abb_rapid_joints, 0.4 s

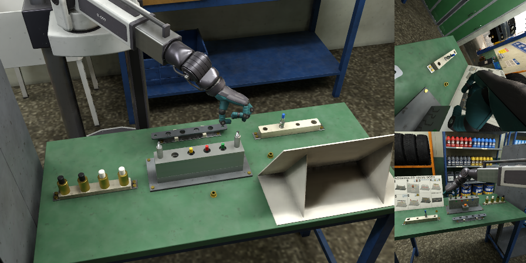R joints -34 84 107 27 -48 -75, 594 445 143, 39 1 -92, 0 100 1, 16, tips 17 23 104, 17 72 105, 6 36 87, -8 32 78, -18 32 70. Torso joints 715. Base. Camera 1531 130 1014, -72 14 -68, 21 98 -1
MoveAbsJ [-34.4,84.0,107.3,26.5,-47.9,-74.8], vmax, fine, tool0;
g_MoveTo 15.6;
Set_thumb [17.3,23.5,103.7];
Set_index [17.3,71.9,105.2];
Set_middle [5.8,36.4,86.6];
Set_ring [-8.4,31.8,78.3];
Set_little [-18.1,32.3,70.1];
Set_torso [715.0];
Set_base [0.0,0.0,0.0];

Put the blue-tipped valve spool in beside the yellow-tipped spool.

MoveAbsJ [-44.6,83.9,143.5,18.1,-43.5,-60.5], vmax, fine, tool0;
g_MoveTo 15.2;
Set_thumb [16.8,23.9,103.4];
Set_index [17.2,71.9,105.1];
Set_middle [5.8,36.5,86.8];
Set_ring [-8.4,31.7,77.9];
Set_little [-18.0,32.4,69.9];
